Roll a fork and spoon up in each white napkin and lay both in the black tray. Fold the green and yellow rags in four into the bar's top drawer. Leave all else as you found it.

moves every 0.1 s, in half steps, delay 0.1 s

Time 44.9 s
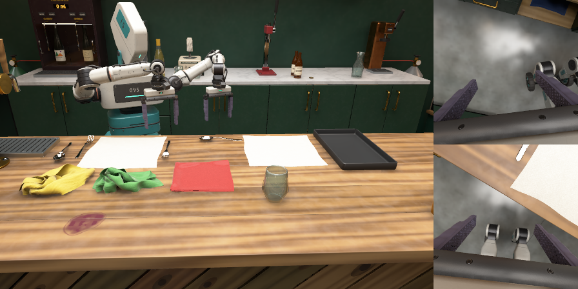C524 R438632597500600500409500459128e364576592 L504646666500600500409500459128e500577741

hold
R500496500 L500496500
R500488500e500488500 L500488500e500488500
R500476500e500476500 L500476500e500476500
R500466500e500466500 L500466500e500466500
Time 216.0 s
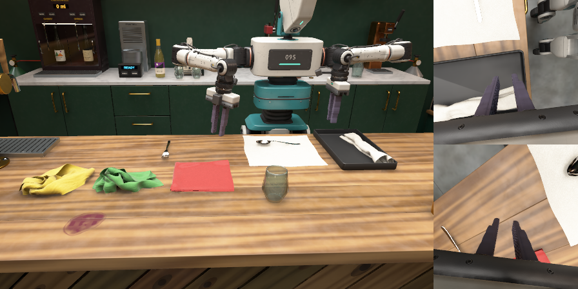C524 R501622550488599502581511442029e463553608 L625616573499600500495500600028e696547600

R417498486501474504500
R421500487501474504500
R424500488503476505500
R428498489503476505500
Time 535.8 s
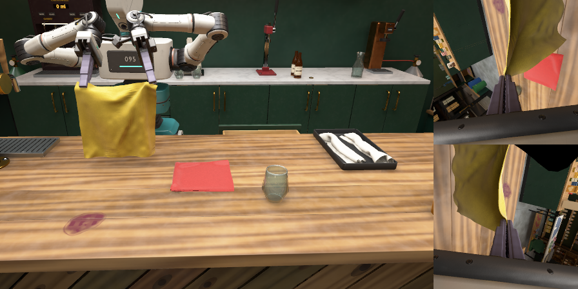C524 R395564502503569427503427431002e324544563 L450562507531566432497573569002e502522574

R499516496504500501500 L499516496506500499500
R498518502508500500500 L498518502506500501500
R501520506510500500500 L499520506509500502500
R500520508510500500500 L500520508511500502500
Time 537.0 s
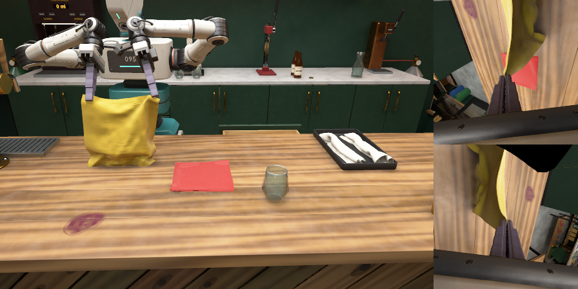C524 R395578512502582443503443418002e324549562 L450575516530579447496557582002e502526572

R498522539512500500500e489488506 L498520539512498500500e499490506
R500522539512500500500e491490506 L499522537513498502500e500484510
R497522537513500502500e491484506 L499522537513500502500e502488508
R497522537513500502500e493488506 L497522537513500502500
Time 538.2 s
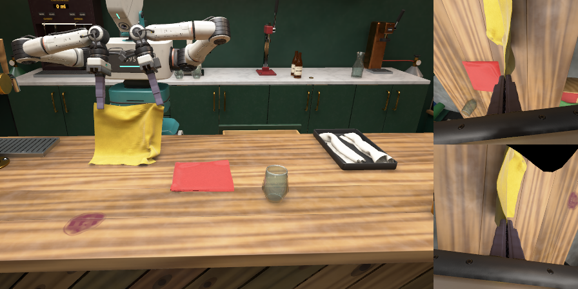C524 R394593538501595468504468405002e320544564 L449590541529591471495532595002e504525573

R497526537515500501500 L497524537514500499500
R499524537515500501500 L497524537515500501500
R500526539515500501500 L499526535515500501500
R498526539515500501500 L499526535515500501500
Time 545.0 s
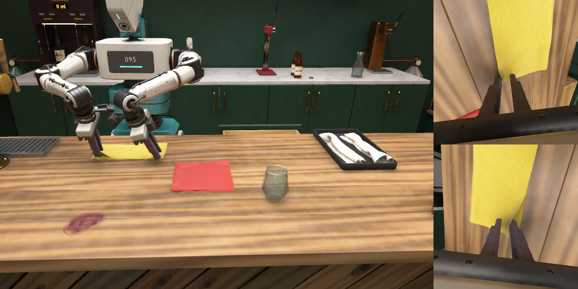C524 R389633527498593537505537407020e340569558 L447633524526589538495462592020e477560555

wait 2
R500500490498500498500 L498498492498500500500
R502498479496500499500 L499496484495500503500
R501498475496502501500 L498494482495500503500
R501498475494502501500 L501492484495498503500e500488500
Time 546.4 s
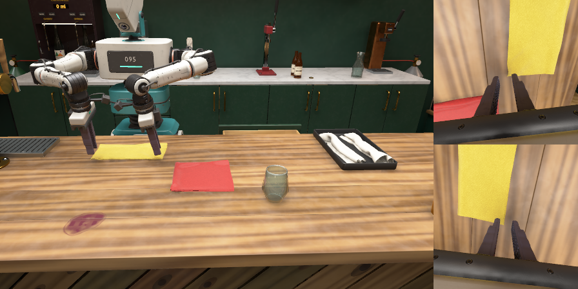C524 R387625518499598518504518402026e336564558 L448627518512597521480482596028e490553558

R466456515490500500500 L506486517485470507500e556482525
R463456518490500500504 L504488520485470507503e552482526
R461460520489500498500 L502494520487468509500e548488527
R461466520490500500500e443478522 L499496516487470507500e542492526
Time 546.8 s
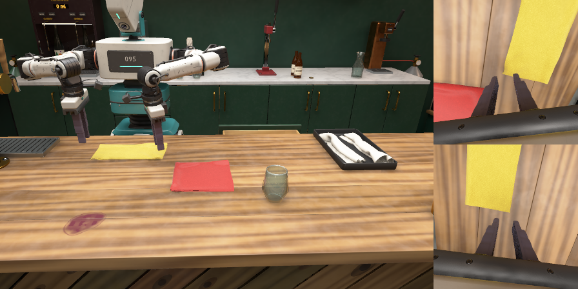C524 R379616521500600509504509400030e323559561 L449624522503599511458491591034e502549563

R460470525494500501500 L499498516491470504500
R457474527498500500500 L500498518496470501504
R453478530498500500500 L500500518498470498500
R452478532 L500502518498470498500
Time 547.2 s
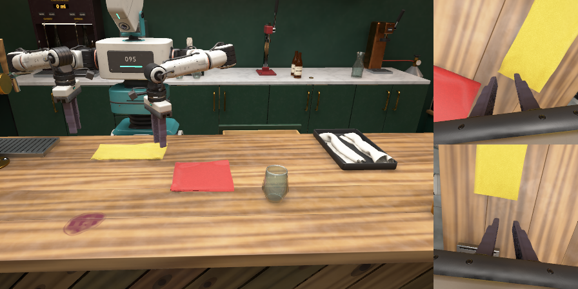C524 R370610527500600504504504400030e311556566 L449623526499600505439496579038e509548567

R448476537498500500500 L500500520498468498500
R447478539 L500500520498468498504
R447482539500500500500 L500500518498470498500
R449486539498500498500 L499500516498470498500
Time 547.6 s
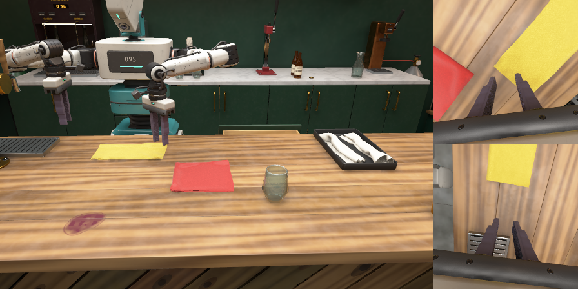C524 R359605535500600501504501400030e299555574 L449624531500600502421498562042e512547569

R451488541 L499500516498470498500
R455490540 L499500515496470499500e506490507
R459492537500500502500e466494542 L498500513498472500500e505492505
R461494537 L498502513500474500503e505492505
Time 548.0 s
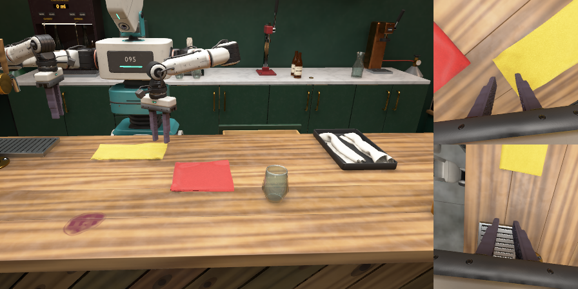C524 R348602544500600500504500400030e289555584 L449624534500600499409500542042e513546571

R463494536 L499504515500476500500e503494504
R463496536 L498504513500476500500e502500502
R464496536 L498504511500476500500
R466496535 L498506511500474500500
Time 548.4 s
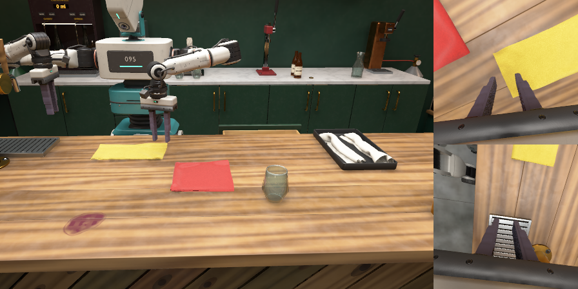C524 R339601552500600499504499400030e282554593 L448624537500600499403500524045e514545572

R467496537 L498508511502474500500
R469498537 L498508509502476500500
R471498537 L496508509500476500500
R472498534 L497508507500476500500
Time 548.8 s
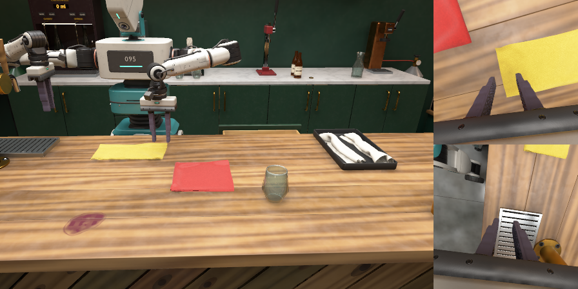C524 R332600560500600499504499400030e276555603 L448626539500600500400500504045e514546571

R484500520 L499506504500486502500
R495500505
L500500498500500500500
hold
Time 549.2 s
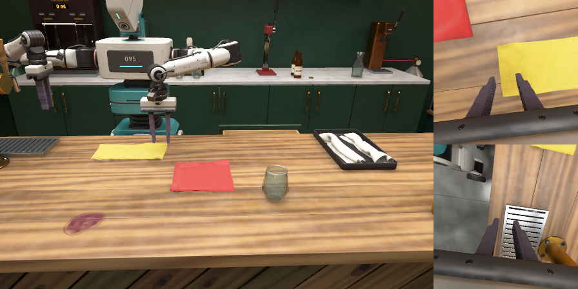C524 R329600564500600500504500400030e274556609 L447627540500600500400500495045e514546572

L500500500
L499510496
L498520492
L498522492
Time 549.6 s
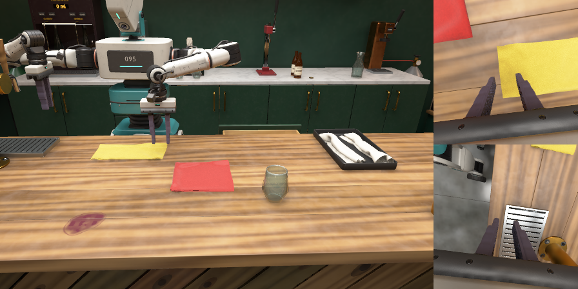C524 R329600564500600500504500400030e274556609 L447628539500600500400500495045e514547571

L499522496
L498520498
L497518496e493500495
L500518498
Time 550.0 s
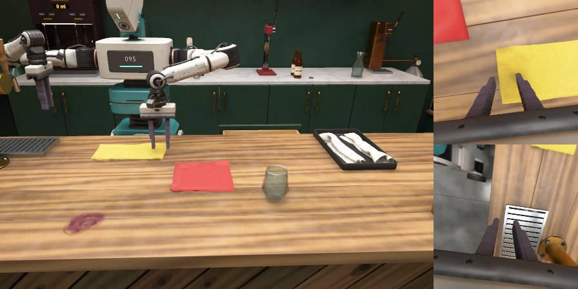C524 R329600564500600500504500400030e274556609 L447633538500600500400500495045e513549570

L500516500
L500510500
hold
hold
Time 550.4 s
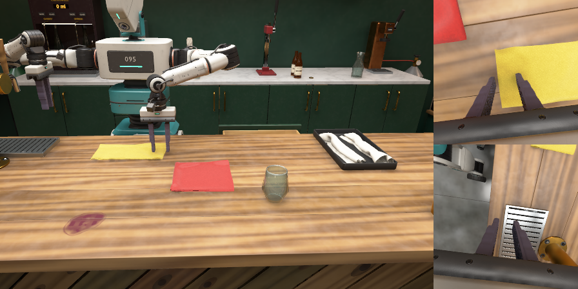C524 R329600564500600500504500400030e274556609 L447636538500600500400500495045e512549569

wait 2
L500502500
L500504500
L500504500
L500504500
L500506500
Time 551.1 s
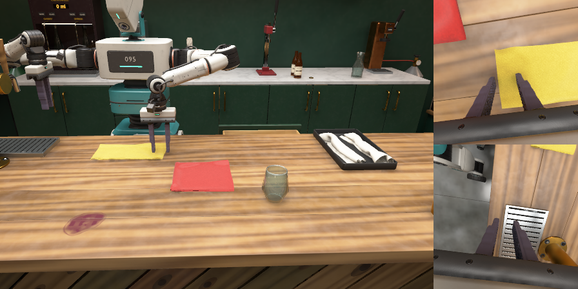C524 R329600564500600500504500400030e274556609 L447637538500600500400500495045e512550569

L500506500
L500506500
L500506500500500498494
hold
hold
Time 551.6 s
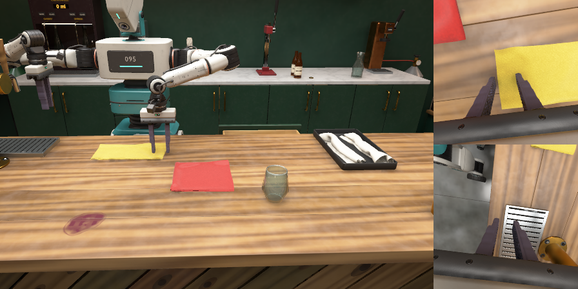C524 R329600564500600500504500400030e274556609 L447637538500600500400500495045e512550569

L500506500
hold
hold
L500506500500500500495
L498506500
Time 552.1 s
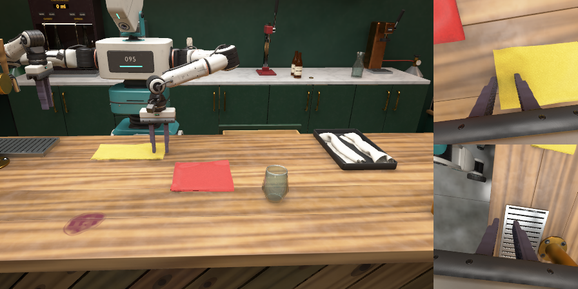C524 R329600564500600500504500400030e274556609 L447637538500600500400500495039e512550569

L496506501502500498494
L492506500
L492506500500500500495
L492506500500500500500
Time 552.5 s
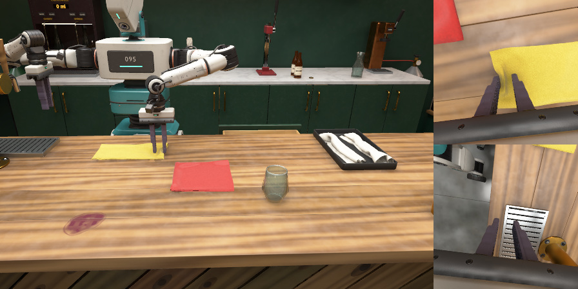C524 R329600564500600500504500400030e274556609 L445637538500600500400500496027e511550568

L492506500500500500495
L490506500
L490508500500500498494
L490508500
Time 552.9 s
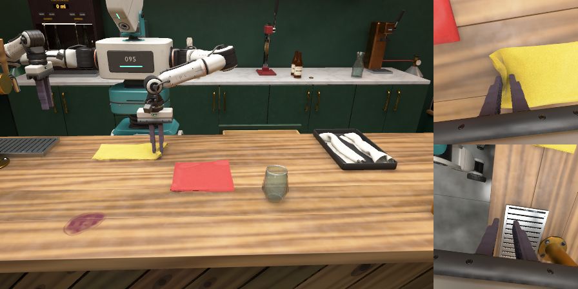C524 R329600564500600500504500400030e274556609 L444637538500600500400500495017e510550568

L492506502502500500496
L494506501
L494508501
L496508501500500500500
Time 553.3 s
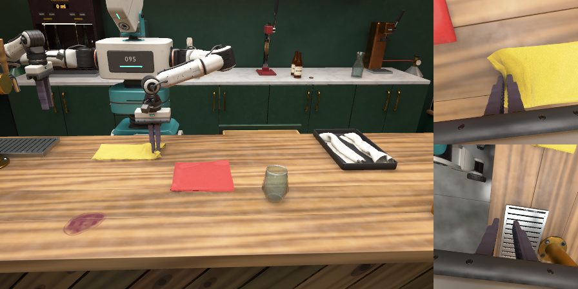C524 R329600564500600500504500400030e274556609 L442637537500600500400500495008e508550566

hold
L498506500
hold
hold
L498508502
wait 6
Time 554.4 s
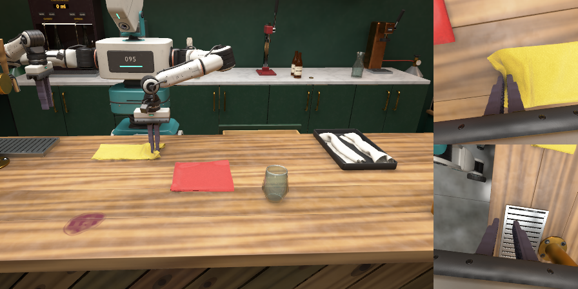C524 R329600564500600500504500400030e274556609 L441637537500600500400500495007e508550566

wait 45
L500506502
hold
L498504502
L498502502
L498498500
L498492500
L498484500
L498476500
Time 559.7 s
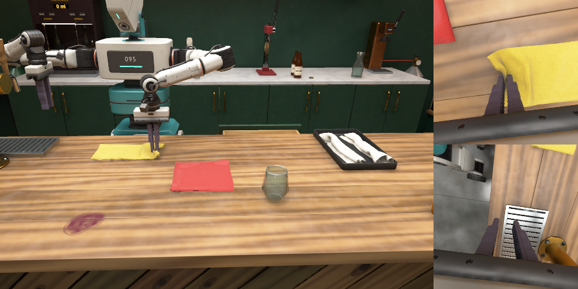C524 R329600564500600500504500400030e274556609 L441636538500600500400500495007e508550566

L492470500
L484466499502500498500
L478466501501500496500
L473466499501500494500
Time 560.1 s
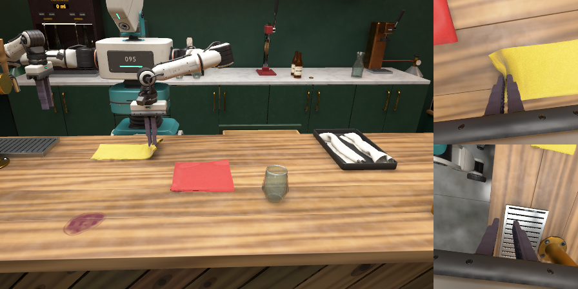C524 R329600564500600500504500400030e274556609 L439629538501600501400501495007e506547566

L469468500501500494500
L469474500499500494500
L469478500499500494500
L469480498501500494500
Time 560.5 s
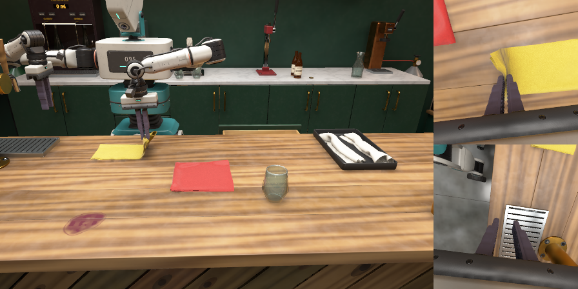C524 R329600564500600500504500400030e274556609 L432622538506600500400506495007e499543563

L467484501501500494500e457484488
L467488501501500496500e457484490
L467492499501500494500
L465494501501500494500
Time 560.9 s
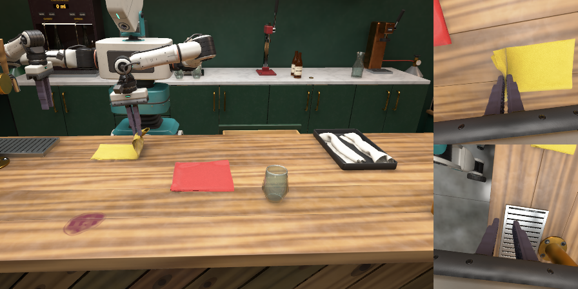C524 R329600564500600500504500400030e274556609 L425619538511599501401511495007e489540560

L464496501499500494500
L463498499498502492500
L463498499500502492500
L465498499501500494500
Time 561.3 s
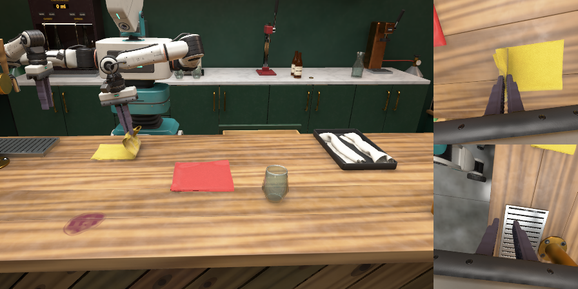C524 R329600564500600500504500400030e274556609 L417618538517599501401517496007e478539558

L480498500
L492500502
L500500500
hold
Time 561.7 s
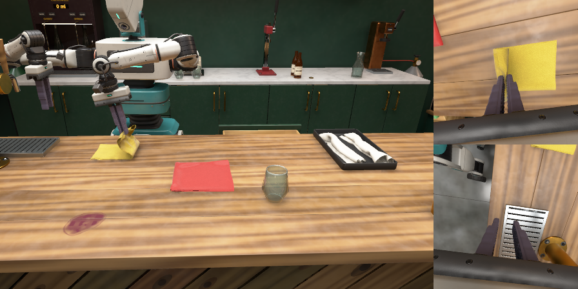C524 R329600564500600500504500400030e274556609 L413618538519598501402519496007e471539557

hold
hold
hold
L485502499499500496500
L471504498501500494500
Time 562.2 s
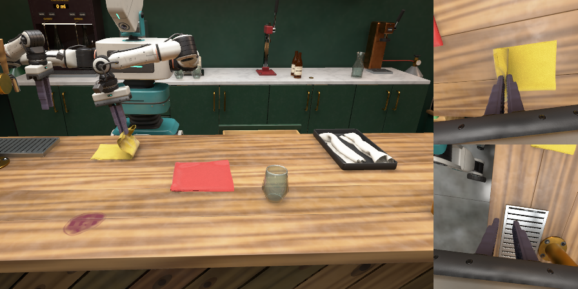C524 R329600564500600500504500400030e274556609 L413618538519598501402519496007e472539557

L467506499501500494500
L469506500499500494500
L471508500499500494500
L473510499499500494500
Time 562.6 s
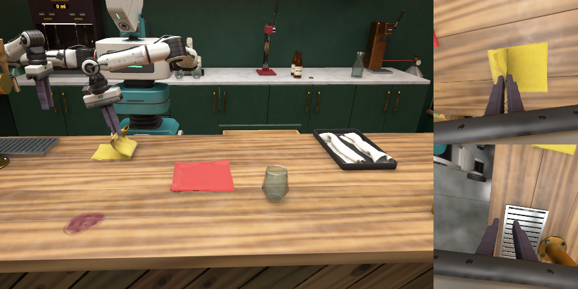C524 R329600564500600500504500400030e274556609 L405619537524597501403524496007e462541557

L475512499499500494500
L475514499501500496500
L477518499501500496500e460512504
L478522501499500496500e462510506
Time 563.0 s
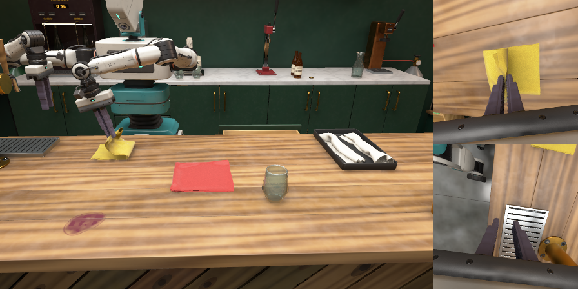C524 R329600564500600500504500400030e274556609 L400622537528596502404528496007e453544557

L480522500499500496500
L484520499499500496500
L486518501499500496500
L488518500
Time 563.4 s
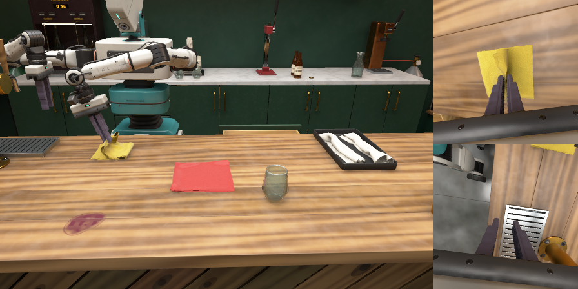C524 R329600564500600500504500400030e274556609 L396627537531595501405531495007e445547559

L487518498500500498500
L490516500500500498500
L492516500499500496500
L494514499
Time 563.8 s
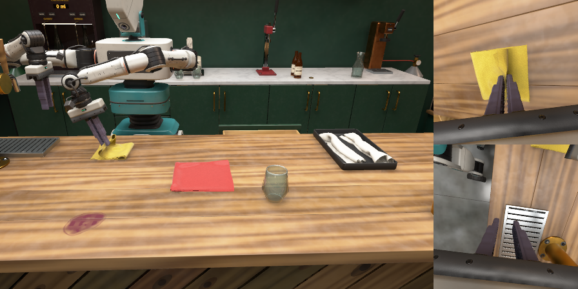C524 R329600564500600500504500400030e274556609 L393630537533594501406533495007e441550560

L496508501
hold
hold
L494502499502502502500
L490504500
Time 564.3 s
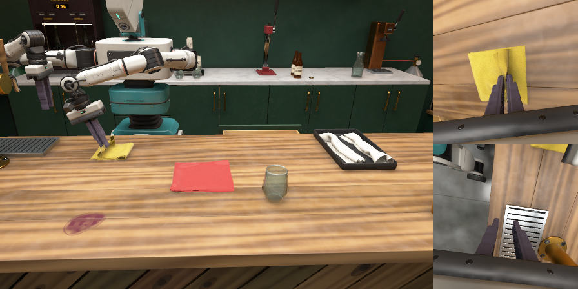C524 R329600564500600500504500400030e274556609 L393632537534594501406534495007e439551560

L494502501500500502500
L498500500
hold
hold
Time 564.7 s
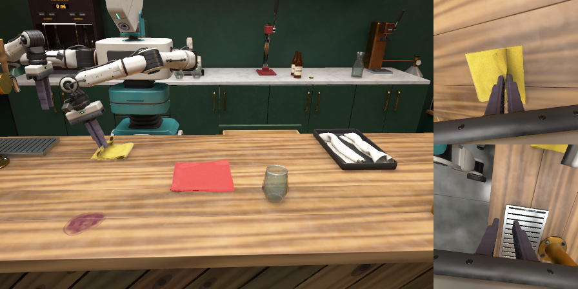C524 R329600564500600500504500400030e274556609 L391632537533594502406533496007e438552560

L500500500500500500516
hold
hold
hold
hold
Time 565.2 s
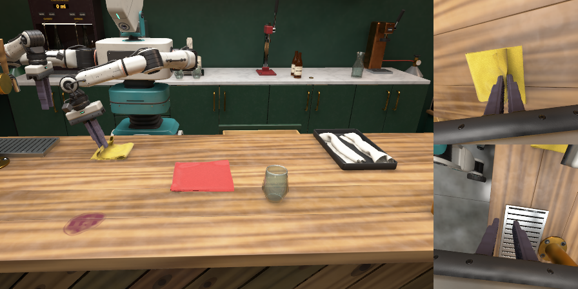C524 R329600564500600500504500400030e274556609 L391632537533594502406533496019e438552560

hold
hold
hold
hold
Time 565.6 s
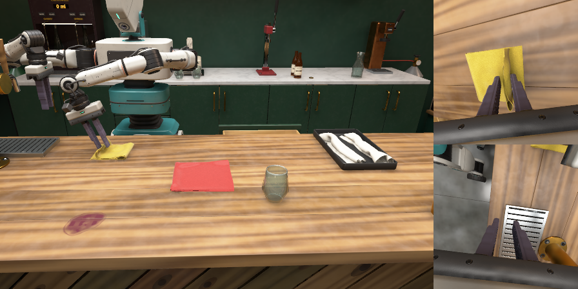C524 R329600564500600500504500400030e274556609 L391632537533594502406533496023e438552560

hold
L494500501501500504500
L488502500500500508500
L485502499500500510500
L484502499500500510500
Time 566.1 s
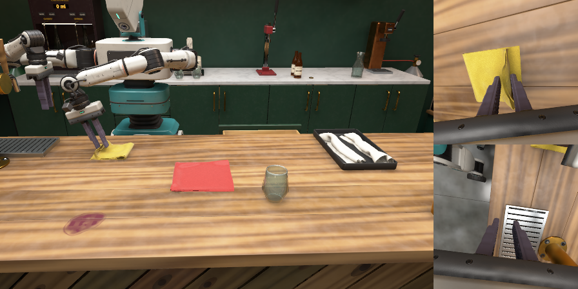C524 R329600564500600500504500400030e274556609 L390633537529596502404529496023e439552560

L484502499498500511500
L482502500498500513500
L477500499499500515500
L473500497499500515500e508494498
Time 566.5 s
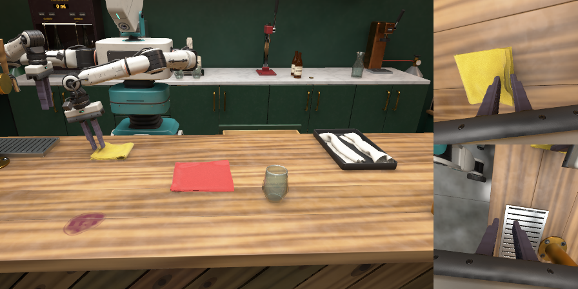C524 R329600564500600500504500400030e274556609 L386633537520598501402520496023e442552559

L473500499499500515500
L475496499499500516506
L482488500501500514500
L490478500500500510512
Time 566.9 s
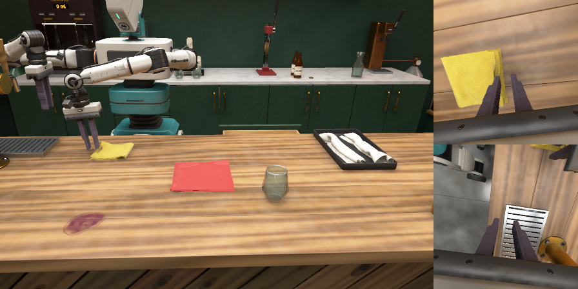C524 R329600564500600500504500400030e274556609 L380632537509600500400509496023e444551558

L492468500500500508500
L496464501500500508505
L508466500501500506500
L522472499501500504506
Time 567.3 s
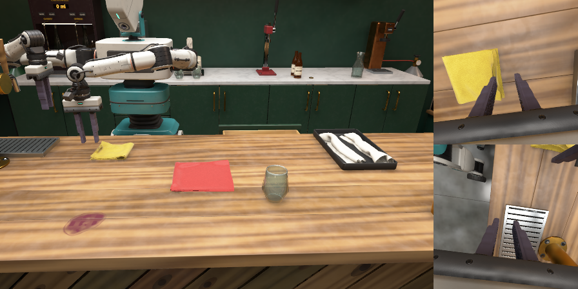C524 R329600564500600500504500400030e274556609 L379625537502600500400502496040e448548558

L537476501
L545478501500500502500
L531486502e535484499
hold
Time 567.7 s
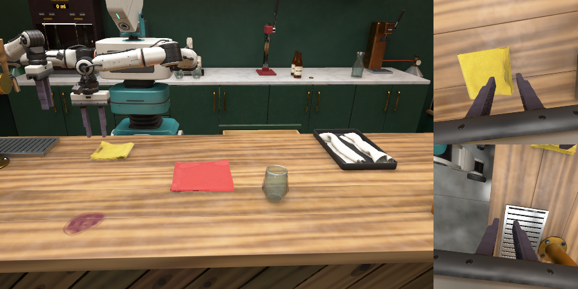C524 R329600564500600500504500400030e274556609 L387620537500600500400500496046e458545556

hold
hold
L537502503
L570504504
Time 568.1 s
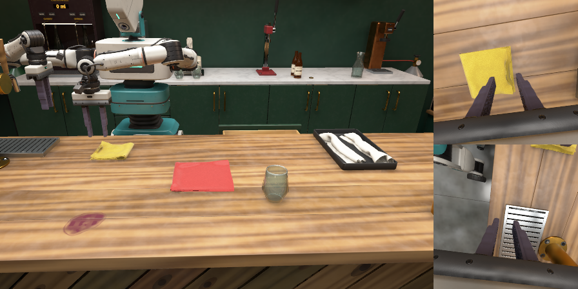C524 R329600564500600500504500400030e274556609 L388620537500600500400500496046e459544557

L576506501
L568508502
L558514504e554496505
L551520502
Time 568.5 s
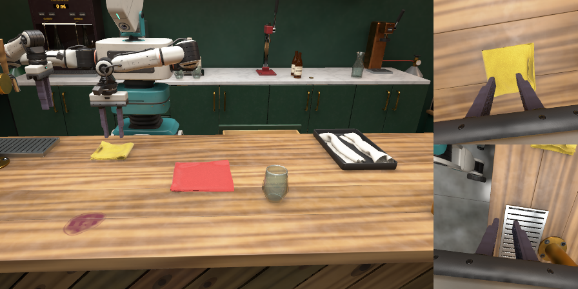C524 R329600564500600500504500400030e274556609 L404622538500600500400500496046e475544556

L543522501
L533526501
L518524500
L511524502
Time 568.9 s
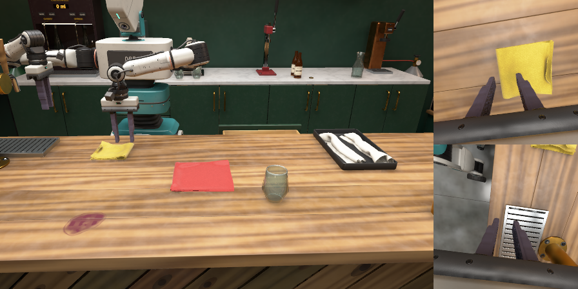C524 R329600564500600500504500400030e274556609 L413627538500600500400500496046e483545557

L506522501
L504522499
L502520500
L500520500
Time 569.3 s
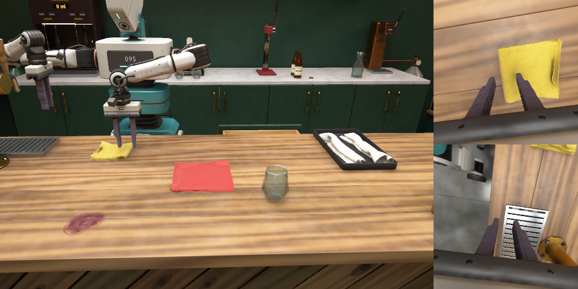C524 R329600564500600500504500400030e274556609 L414632538500600501400500496046e484547557

L500520500
L500518500
hold
L500502500
